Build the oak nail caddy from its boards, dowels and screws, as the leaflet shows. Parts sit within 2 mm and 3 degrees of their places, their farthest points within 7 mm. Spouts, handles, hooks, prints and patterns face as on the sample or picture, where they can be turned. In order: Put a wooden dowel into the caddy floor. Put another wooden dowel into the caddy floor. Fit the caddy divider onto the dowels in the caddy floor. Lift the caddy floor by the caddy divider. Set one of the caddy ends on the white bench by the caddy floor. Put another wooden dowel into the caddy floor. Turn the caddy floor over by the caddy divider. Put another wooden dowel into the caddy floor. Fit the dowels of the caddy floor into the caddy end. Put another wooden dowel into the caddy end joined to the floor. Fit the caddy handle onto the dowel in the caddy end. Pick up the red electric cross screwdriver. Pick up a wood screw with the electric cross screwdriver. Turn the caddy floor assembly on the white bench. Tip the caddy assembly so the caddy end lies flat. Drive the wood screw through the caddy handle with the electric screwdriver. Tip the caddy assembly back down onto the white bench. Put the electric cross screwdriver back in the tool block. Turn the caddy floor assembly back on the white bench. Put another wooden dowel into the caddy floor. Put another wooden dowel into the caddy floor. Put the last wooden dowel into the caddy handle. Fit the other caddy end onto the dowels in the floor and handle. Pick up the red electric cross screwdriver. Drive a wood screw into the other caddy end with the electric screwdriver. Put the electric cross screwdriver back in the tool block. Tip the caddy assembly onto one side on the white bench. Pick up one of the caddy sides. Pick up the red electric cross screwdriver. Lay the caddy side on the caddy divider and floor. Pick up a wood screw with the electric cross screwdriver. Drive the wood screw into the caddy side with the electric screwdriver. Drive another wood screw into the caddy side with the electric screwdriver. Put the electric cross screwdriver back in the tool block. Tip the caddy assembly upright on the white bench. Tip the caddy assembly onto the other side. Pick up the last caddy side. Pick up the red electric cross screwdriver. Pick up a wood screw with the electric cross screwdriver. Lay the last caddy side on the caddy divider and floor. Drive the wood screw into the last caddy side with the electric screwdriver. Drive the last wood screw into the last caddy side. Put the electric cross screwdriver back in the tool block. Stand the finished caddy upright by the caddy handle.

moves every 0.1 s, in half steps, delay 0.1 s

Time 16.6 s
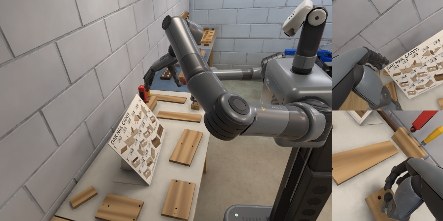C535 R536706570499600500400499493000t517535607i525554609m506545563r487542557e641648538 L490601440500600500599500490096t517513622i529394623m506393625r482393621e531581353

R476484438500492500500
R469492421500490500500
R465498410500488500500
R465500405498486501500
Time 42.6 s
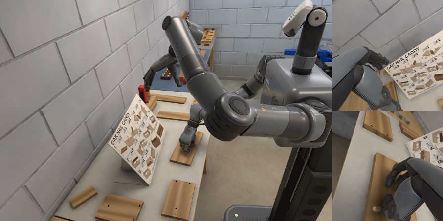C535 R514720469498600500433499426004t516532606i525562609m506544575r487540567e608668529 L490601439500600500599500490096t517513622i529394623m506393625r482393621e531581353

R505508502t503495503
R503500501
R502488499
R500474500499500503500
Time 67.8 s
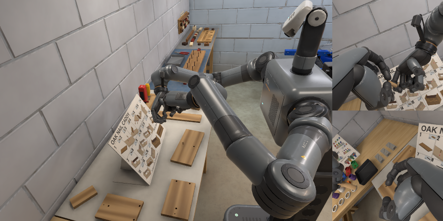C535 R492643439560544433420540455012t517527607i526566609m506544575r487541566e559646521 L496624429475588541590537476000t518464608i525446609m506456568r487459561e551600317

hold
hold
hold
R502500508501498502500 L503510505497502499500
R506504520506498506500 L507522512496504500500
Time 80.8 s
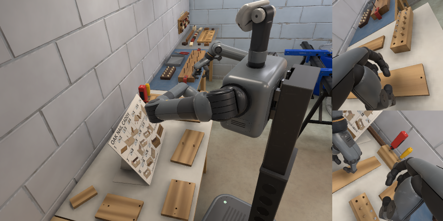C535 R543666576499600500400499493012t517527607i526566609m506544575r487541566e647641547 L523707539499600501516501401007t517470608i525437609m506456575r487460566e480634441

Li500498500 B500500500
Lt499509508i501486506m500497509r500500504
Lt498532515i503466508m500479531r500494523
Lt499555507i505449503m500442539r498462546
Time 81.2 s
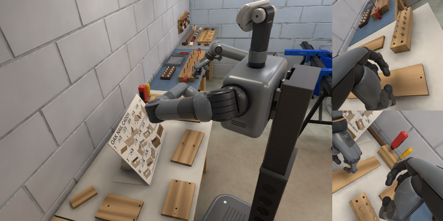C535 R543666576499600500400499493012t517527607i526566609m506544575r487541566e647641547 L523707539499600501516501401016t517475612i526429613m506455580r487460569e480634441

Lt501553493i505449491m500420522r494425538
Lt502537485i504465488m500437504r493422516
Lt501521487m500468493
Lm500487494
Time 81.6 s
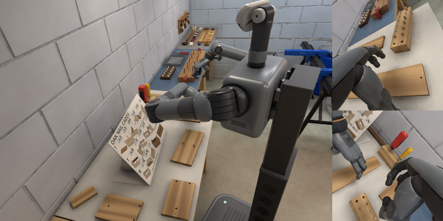C535 R543666575499600500400499493012t517527607i526566609m506544575r487541566e647641547 L523707539499600501516501401096t517526615i531375610m506382613r482395615e480634441

Lt500503496i500499499r499489494
hold
hold
L495494492500498500500t500496502i499505504m500504504r500504504
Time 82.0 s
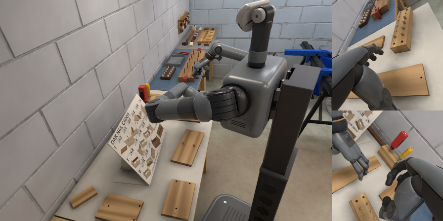C535 R543666576499600500400499493012t517527607i526566609m506544575r487541566e647641547 L523707539499600501516501401096t517537607i532370606m506369607r480370605e480634441

L487486483500496500500t500493507i499510509m500510509r501511509
L474474470500490500500t500492508i499505504m500504504r501505504
L462462455500486500500t500495503i500503502m500502501r501505504
L454452442500482500500t500499501i500503502m500502502
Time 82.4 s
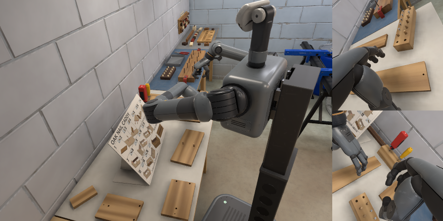C535 R543666576499600500400499493012t517527607i526566609m506544575r487541566e647641547 L520704535499600501520501402096t517530613i531377613m506376614r480378611e478632438

L449446435500480500500t500498501i500499500m500501500r500503503
L447444434500480500500t499497502i500501501m500501501
L446444435500480500500t499494503i500503501m500502500
L447446434499480502500t500498501i500504503m500504503r500501500e480466426
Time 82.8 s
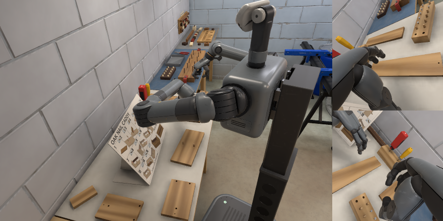C535 R543666575499600500400499493012t517527607i526566609m506544575r487541566e647641547 L507691520499600502535502406096t517527615i531378613m506376614r481380613e469622420

L446444433499480502500t500501500i500501501m500501500
L446444433498480499500t500499501i500502501
L444444434498480499500t500503499i500501501m500501502
L446444435500480500500t500502499m500500501
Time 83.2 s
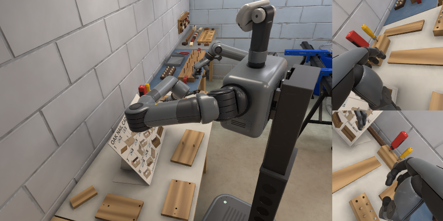C535 R543666575499600500400499493012t517527607i526566609m506544575r487541566e647641547 L496678505498600502549503413096t517525616i530381615m506378614r481381613e467613402

L447444434500480500500t500499500i500502501m500501501
L446446433498480499500t500501500i500501500
L444446434497478501500t500498501i500502501m500502501
L446444435499478502500t500501499i500499499m500501501
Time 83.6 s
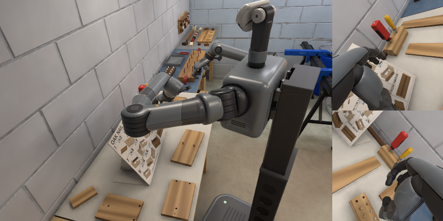C535 R543666576499600500400499493012t517527607i526566609m506544575r487541566e647641547 L485668493498600502560503420096t517525616i530383616m506379616r481381613e469606389

L446444435500480500500
L446444435500480500500
L447444434500480500500i500499500
L447444434500480500500
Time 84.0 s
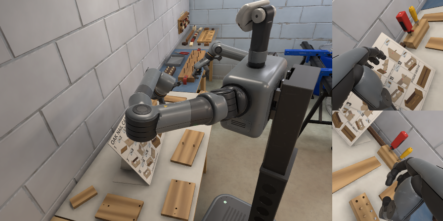C535 R543666575499600500400499493012t517527607i526566609m506544575r487541566e647641547 L472654476497600502574504432096t517524616i530382615m506380617r481381613e479594368

L444448434500480500500
L442456435500480500500
L438464433500480500500
L435478431500480500500
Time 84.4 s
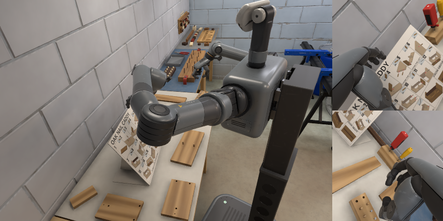C535 R543666575499600500400499493012t517527607i526566609m506544575r487541566e647641547 L460643462497600503583504445096t517524616i530382616m506380617r481381613e492586357

L432490429500480500500
L431496430500480500500
L429500429500480500500
L427500428500478500500
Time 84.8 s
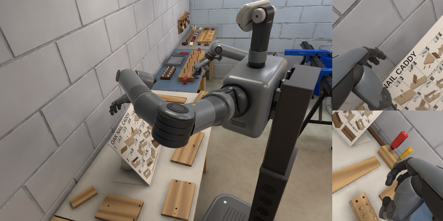C535 R543666575499600500400499493012t517527607i526566609m506544575r487541566e647641547 L445641446497600502591504458096t517524616i530382616m506380617r481381613e501583351

L428500426499478502500
L429500429499480502500
L429502429500480500500
L427500428502480501500
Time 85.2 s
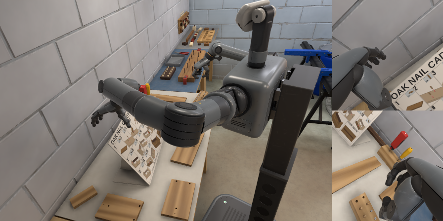C535 R543666575499600500400499493012t517527607i526566609m506544575r487541566e647641547 L429641430497600502596504473096t517524616i530382616m506380617r481381613e504581349

L427500428502480501500
L427500428499480502500
L429500429499480502500
L429500429500478500500
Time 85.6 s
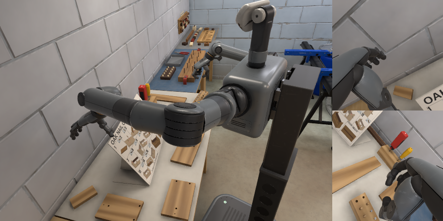C535 R543666575499600500400499493012t517527607i526566609m506544575r487541566e647641547 L413641414496600502599504488096t517524616i530382616m506380617r481381613e503582350

L430500427500480500500
L430500427501480503500
L427500428501480503500
L427500428499480502500
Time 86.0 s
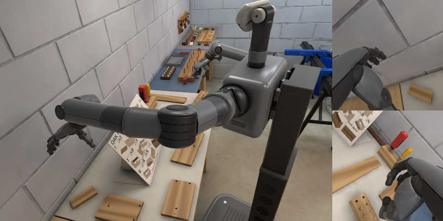C535 R543666575499600500400499493012t517527607i526566609m506544575r487541566e647641547 L397641398496600502600504503096t517524616i530382616m506380617r481381613e498585352

L429502432499480502500
L436508441499478502500
L447520453499478502500e466518524
L467542477501480503500
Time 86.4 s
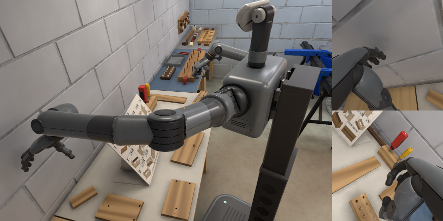C535 R543666575499600500400499493012t517527607i526566609m506544575r487541566e647641547 L382642384496600501598504519096t517524616i530382616m506380617r481381613e490591356

L485560502501480503500
L502582520500480500500
L510590532500480500500
L514596535499480502500
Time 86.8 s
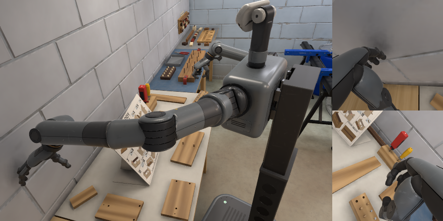C535 R543666575499600500400499493012t517527607i526566609m506544575r487541566e647641547 L380657385495600501594504534096t517524616i530382616m506380617r481381613e486595360

L513594536499480502500
L514594537502480501500
L515594536502480501500
L514594535500480500500
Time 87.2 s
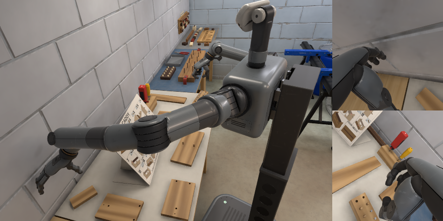C535 R543666575499600500400499493012t517527607i526566609m506544575r487541566e647641547 L382675392494600501588505546096t517524616i530382616m506380617r481381613e482600363

L514594535500480500500
L512594534500480500500
L511590528500484500500
L506578520500488500500
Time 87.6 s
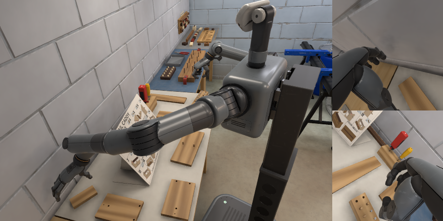C535 R543666575499600500400499493012t517527607i526566609m506544575r487541566e647641547 L385699400494600500579504561096t517524616i530382616m506380617r481381613e475612374

L504564512500492500500
L502544504
L500524500
L500508500
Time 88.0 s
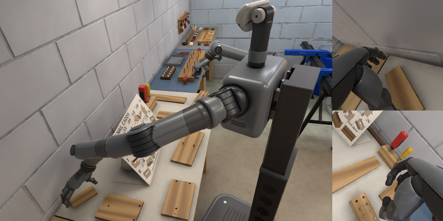C535 R543666576499600500400499493012t517527607i526566609m506544575r487541566e647641547 L386711402495600500576504564096t517524616i530382616m506380617r481381613e473618378

hold
hold
hold
E508500
E532500
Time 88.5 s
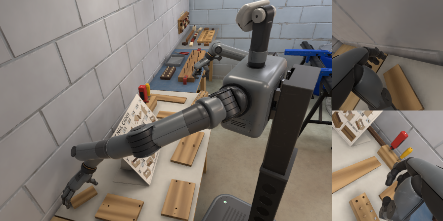C535 R543666575499600500400499493012t517527607i526566609m506544575r487541566e647641547 L386712402494600500577504564096t517524616i530382616m506380617r481381613e473619378

E565500
E597500
E617500
E621500
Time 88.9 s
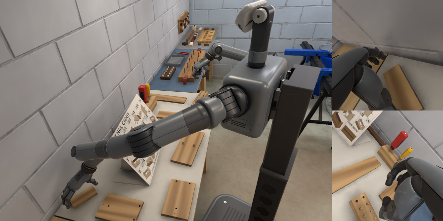C535 R543666575499600500400499493012t517527607i526566609m506544575r487541566e647641547 L386712402494600500577504564096t517524616i530382616m506380617r481381613e473618378

E608500
L500500500 E578500
hold
hold
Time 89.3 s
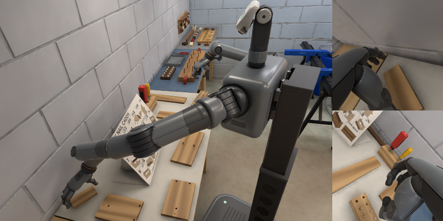C535 R543666575499600500400499493012t517527607i526566609m506544575r487541566e647641547 L386712402494600500577504564096t517524616i530382616m506380617r481381613e473619379

hold
hold
hold
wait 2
L500504500
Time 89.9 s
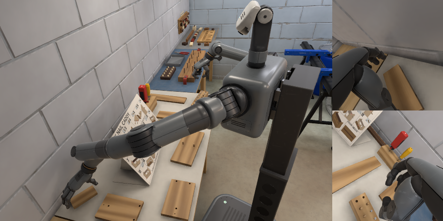C535 R543666575499600500400499493012t517527607i526566609m506544575r487541566e647641547 L386712402494600500577504564096t517524616i530382616m506380617r481381613e473619379

L499510502
L497520503500500502500
L497526503
L499530504
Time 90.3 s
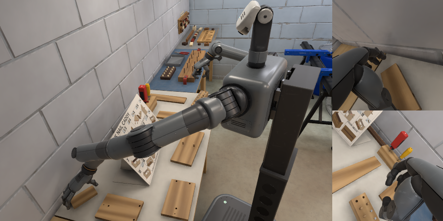C535 R543666575499600500400499493012t517527607i526566609m506544575r487541566e647641547 L385716403494600500577505564096t517524616i530382616m506380617r481381613e473621381

L498528500
L496522499
L495514497
L495510497
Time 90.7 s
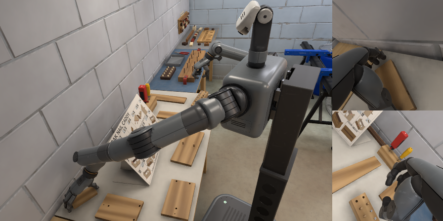C535 R543666575499600500400499493012t517527607i526566609m506544575r487541566e647641547 L384720403494600500577505564096t517524616i530382616m506380617r481381613e472624383

L495508495
L495506495
L497504497t500502499
L497504497
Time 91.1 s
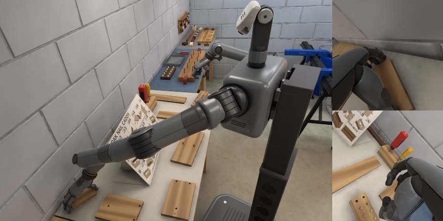C535 R543666576499600500400499493012t517527607i526566609m506544575r487541566e647641547 L383722402494600500577504564096t517525616i530382616m506380617r481381613e472626384

hold
L498504499
hold
hold
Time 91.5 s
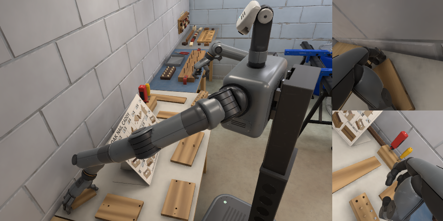C535 R543666576499600500400499493012t517527607i526566609m506544575r487541566e647641547 L383722402494600501577504564096t517526615i530382616m506380617r481381613e472626385

hold
Rt500497504i500504506m500500504r500499501
Rt500487512i501516514m500505522r500499514
Rt500473515i502531515m500527542r500509537
Rt500467510i503531508m500552543r497545552
Rt500474503i502523500m500552527r495561541
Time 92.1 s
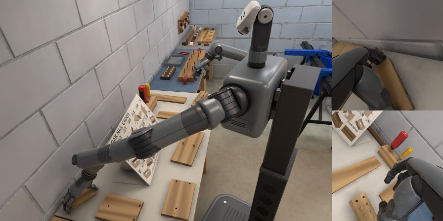C535 R543666576499600500400499493048t517508622i528590625m506556608r487542593e647641547 L383722402494600501577504564096t517526615i530382616m506380617r481381613e472626385

Rm500538508r496552517
Rt500494499m500519500r497529500
Rr499513498
hold
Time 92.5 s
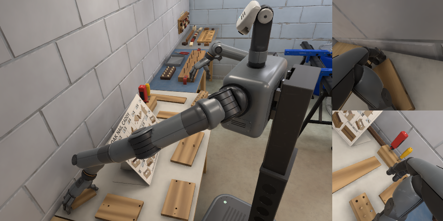C535 R543666576499600500400499493096t516488622i529606623m506605625r482602622e647641547 L383722402494600501577504564096t517526615i530382616m506380617r481381613e472626385

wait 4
Lt500499500
hold
hold
hold
Lt499501500
hold
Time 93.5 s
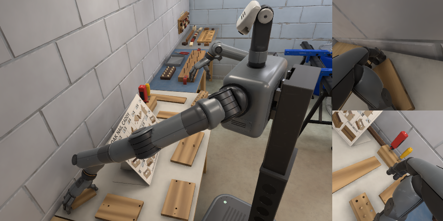C535 R543666576499600500400499493096t516487622i529606623m506607624r482607621e647641547 L383722402494600501577504564096t517525616i530382616m506380617r481381613e472626385

hold
hold
Lt500501499
Lt500500499
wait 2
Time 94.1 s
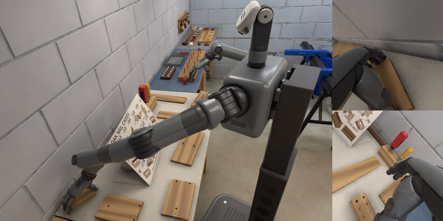C535 R543666575499600500400499493096t516487622i529606623m506607624r482607621e647641547 L383722402494600501576504564096t517526616i530382616m506380617r481381613e472626385

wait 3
Lt499502499
Lt499503499
hold
hold
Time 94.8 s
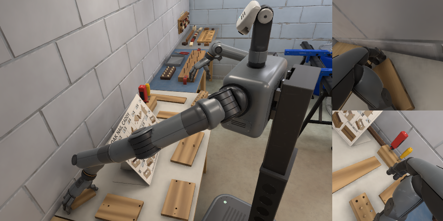C535 R543666575499600500400499493096t516487622i529606623m506607624r482607621e647641547 L383722402494600501576504564096t516527615i530382616m506380617r481381613e472626385

hold
hold
Lt500500499
hold
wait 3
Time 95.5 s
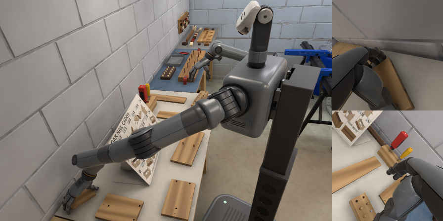C535 R543666575499600500400499493096t516487622i529606623m506607624r482607621e647641547 L383722402494600501577504564096t516529614i530382616m506380617r481381613e472626385

hold
Lt500500499
Lt500501499
Lt500502499
Lt500502499
Lt500503498
hold
Lt500502498
Lt500502499
Lt501497503
Lt501494505
Lt501493505
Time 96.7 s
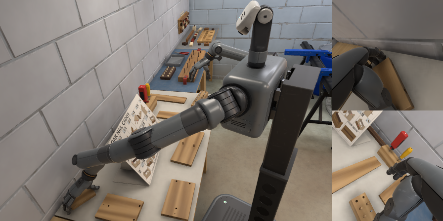C535 R543666575499600500400499493096t516487622i529606623m506607624r482607621e647641547 L383722402494600500577505564096t517531612i530382616m506380617r481381613e472627385

hold
Lt500496502
Lt500497501
hold
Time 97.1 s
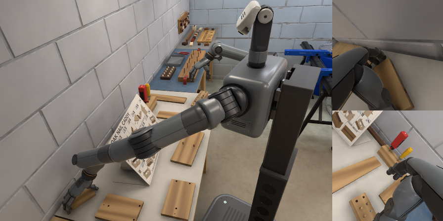C535 R543666576499600500400499493096t516487622i529606623m506607624r482607621e647641547 L383722402494600501577504564096t517526616i530382616m506380617r481381613e472626385

Lt500499500
hold
Rt500505501i500497501m500498500r500499500 Lt500499500i500501501m500501501
Rt500513501i499489501m500493500r501494500 Lt500494502i499504503m500505503r500504503
Rt500517501i498484501m500487500r501488500 L500502498i499505503m500505503
Rt500515500i499487500m500487500 Lt500495503i499506504m500505504r500504503
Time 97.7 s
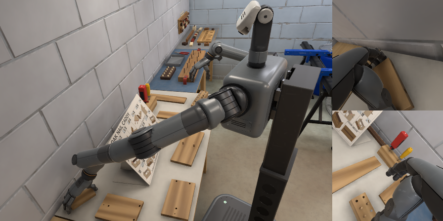C535 R543666576499600500400499493082t517499623i528595625m506600624r483600622e647641547 L383722402494600501577504564096t517522617i530385618m506384619r481383615e472626384

Rt500513500i499488500m500487500r501490499 Lt500495503i499505503m500504503r501505503
Rt500512500i499487500m500488500r501489500 Lt500496502i499505503m500505503r501505503
Rt500506500i499494500m500488500r501489500 Lt500503498m500506503r501505503
Rt500505500i500495500m500494500r501488500 Li500501500m500506503r500505503
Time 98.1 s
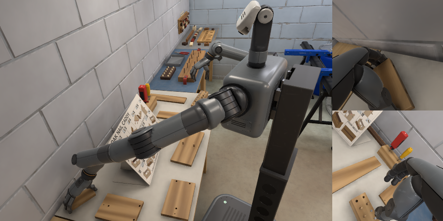C535 R543666576499600500400499493055t517512623i527582625m506586624r484589621e647641547 L383721402494600501576504564096t517522618i530389621m506387622r482388618e472626384

Ri500497500m500495500r500495500 Lm500507503r500505502
Rt500501500i500498500m500501500r500495500 Lm500507502r501505501
Rt500498500m500499500r500499500 Li500499500m500508502r500505500
Rt500500501i500499500r500498500 Lm500508501r501506500
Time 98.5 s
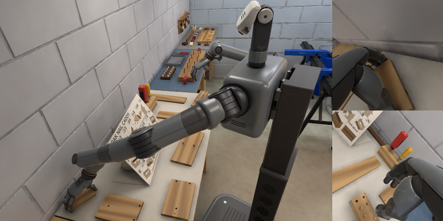C535 R543666576499600500400499493049t517514623i526579625m506581624r484580621e647641547 L383721402493600500576506564096t517523617i530389621m506389623r482396621e472626385

Rt500506500i500496500m500497500 Lr501506500
Rt500502500i500499500 Lm500507501r501506500
Lm500505501r501506500
Rr500499500 Li500500499r501506500
Lm500501500r501506500
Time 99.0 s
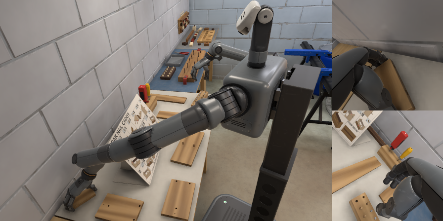C535 R543666575499600500400499493044t517517623i526577625m506579624r485579621e647641547 L383721401493600500576506564096t517523617i530388621m506390623r483403621e472626385

Lt499496502i500504502r499491500
Lt499491503i500507503m500503500
Lt500487505i499509504m500505502
Lt500489504
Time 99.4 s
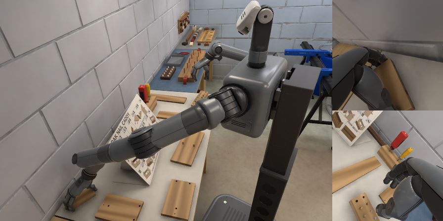C535 R543666575499600500400499493045t516516623i526578625m506578624r485578621e647641547 L383721402493600500576506564096t517521617i529390621m506390623r483399621e472626385

Lt500490503i499510504m500507502r500501500
L500506500i499511504
Li499512504
hold
